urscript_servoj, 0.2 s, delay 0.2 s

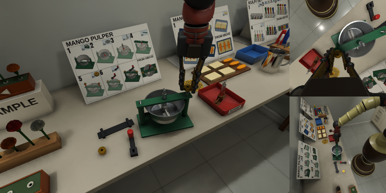R joints 11 16 28 86 0 48 -158, 615 -112 170, 0 -1 -100, 54 84 0, 25. Torso joints 255. Base. Camera 256 168 506, 72 -24 -65, -37 -93 -7
servoj([0.1885, 0.2826, 0.4973, 1.5080, -0.0057, 0.8425, -2.7606])
rq_move(207)
set_torso([0.255])
set_base([0.000, 0.000, 0.0000])

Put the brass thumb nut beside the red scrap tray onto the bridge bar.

servoj([0.1898, 0.2828, 0.5007, 1.5110, -0.0056, 0.8358, -2.7603])
rq_move(225)
set_base([0.000, 0.000, 0.0001])
